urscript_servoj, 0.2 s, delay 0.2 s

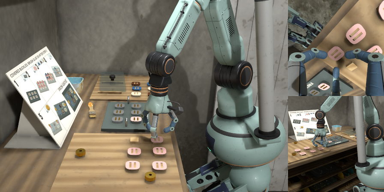R joints -39 9 123 -11 40 32, 285 240 44, 0 0 -100, 97 26 0, 49, tips 0 -33 133, 28 17 134, -28 17 134. Torso joints 150. Base. Camera 361 1170 539, -3 -93 -36, -100 2 3
servoj([-0.6790, 0.1624, 2.1390, -0.1940, 0.6920, 0.5591])
rq_move(167)
set_thumb([0.000, -0.033, 0.133])
set_index([0.028, 0.017, 0.134])
set_middle([-0.028, 0.017, 0.134])
set_torso([0.150])
set_base([0.000, 0.000, 0.0000])

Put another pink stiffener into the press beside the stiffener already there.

servoj([-0.6696, 0.2081, 2.1576, -0.2079, 0.6266, 0.5603])
rq_move(166)
